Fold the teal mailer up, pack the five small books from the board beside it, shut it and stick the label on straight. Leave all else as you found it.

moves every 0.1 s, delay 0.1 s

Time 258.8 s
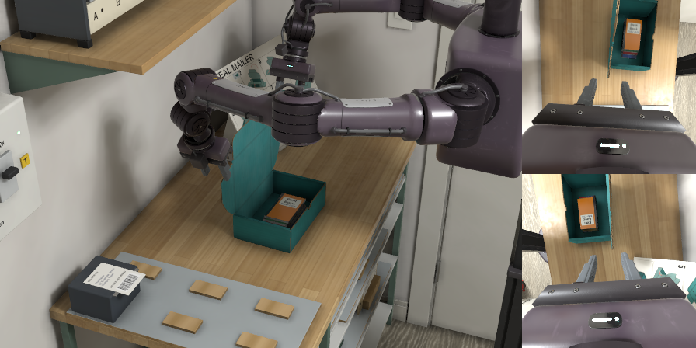C532 R513744723482590461410501543045e600675742 L472744641521590539590497457045e516667567

R487530486 L508532512
R493524488500500500460 L506526510500499500460
R500516491500500500460 L506515506500499501460
R502507495500500501472 L506506503500500501463
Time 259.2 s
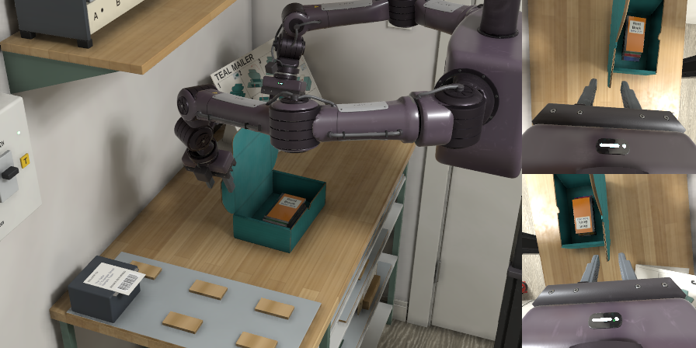C532 R508755719485590459410504543035e592677737 L474755646523590538590495457044e516674572

L504501501
R502500499500500500500
hold
hold
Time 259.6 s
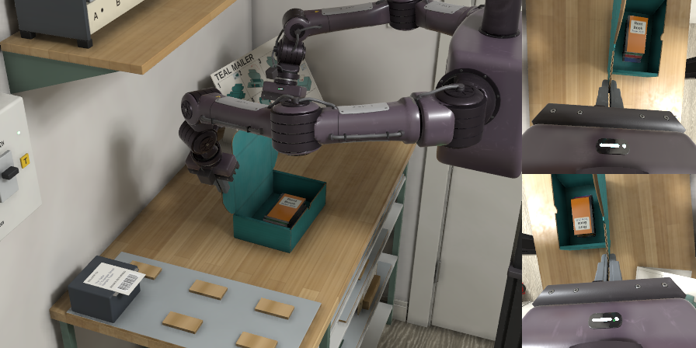C532 R508758717484590459410504543002e592678736 L475758647522590539591496458002e516675572

R505500497500508500500 L505501498499492500500
R508500495501516500500 L508501496499484500500
R510500494501519501500 L511500496500481501500
R509500494500519501500 L511500497500481501500
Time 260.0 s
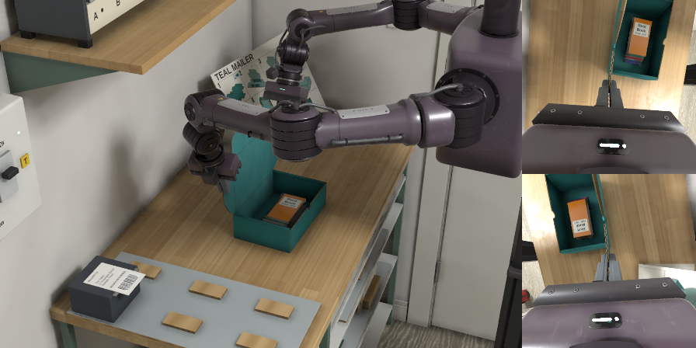C532 R509758717481590461413504550002e597680740 L476758647519590540594496465002e516676566

R508500493500519500500 L510500498500481500500
R507500493500519500500 L509500499500481500500
R506500493500519500500 L509500499500481500500
R506500492500519500500 L510500500500481500500
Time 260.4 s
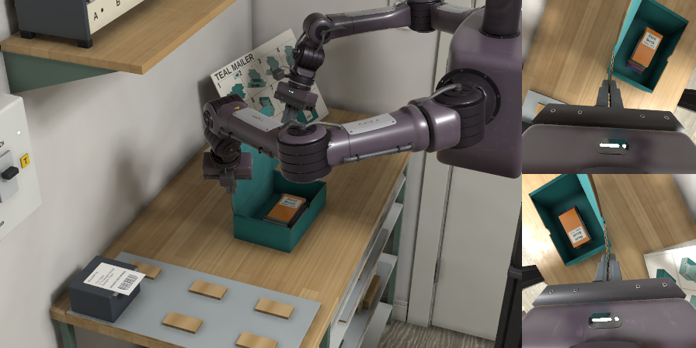C532 R512758714469590471434502575002e607684745 L480757646503590543600498497002e519679555

R505500492500519500500 L510500500500481500500e502501494
R505500492500519500500 L510500501500481500500
R505500492500518500500 L509500502500482500500
R504500492500518500500 L509500502500482500500
